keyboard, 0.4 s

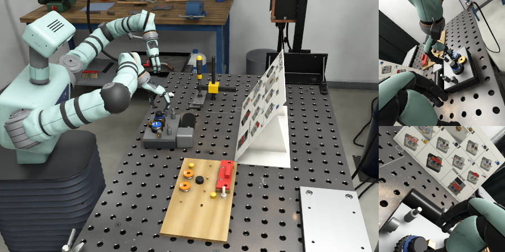R -150 690 1177, 0 100 0, 94 0 -34, 39, tips 12 13 105, 18 65 106, 3 64 105. L -181 622 1383, 0 100 -1, -37 1 93, 35, tips 13 -16 104, 18 -63 105, 3 -63 105. Camera 814, -3 55 83, 100 5 0

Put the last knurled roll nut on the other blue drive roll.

R> d22 r2 s45 q15 x1 L> s1
